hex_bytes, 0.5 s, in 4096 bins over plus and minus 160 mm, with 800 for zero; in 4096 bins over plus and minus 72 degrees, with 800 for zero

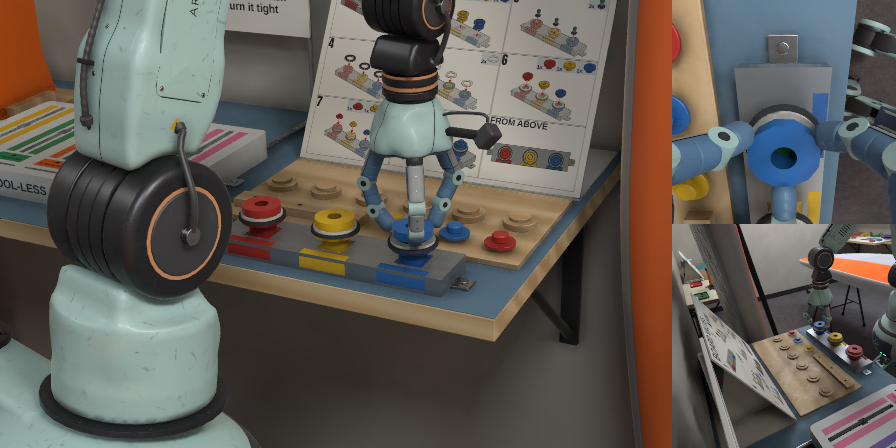R 64 514 1152, 0 100 0, -85 0 -52, 44, tips 0 -30 146, 26 15 146, -26 15 146. Camera 1431, -2 41 91, 100 4 0

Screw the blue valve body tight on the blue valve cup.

8008008008008009DCD368008AB7BC72878079A8D577F797
